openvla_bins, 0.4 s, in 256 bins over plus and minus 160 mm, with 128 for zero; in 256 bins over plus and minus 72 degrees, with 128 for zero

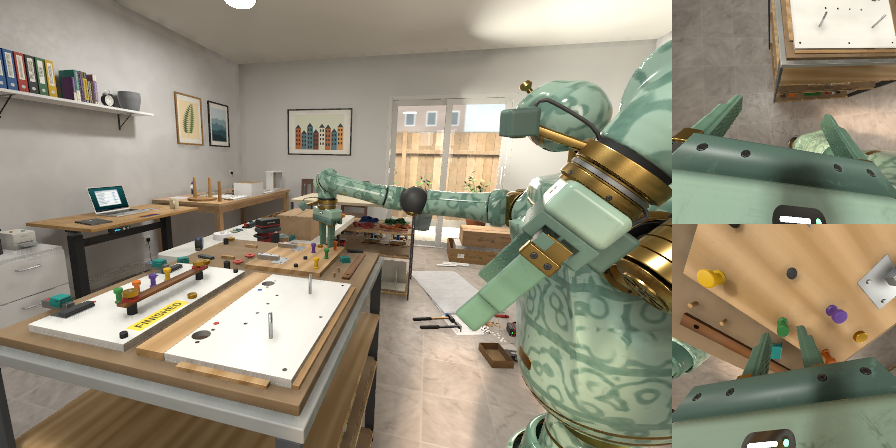R -32 63 1126, -2 97 23, -58 -20 79, 36. L 146 64 320, -52 73 45, 52 -15 84, 110. Base. Camera 376, 2 -98 -20

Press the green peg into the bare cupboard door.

126 151 131 127 128 128 83 128 128 128 128 128 128 255 128 128 128
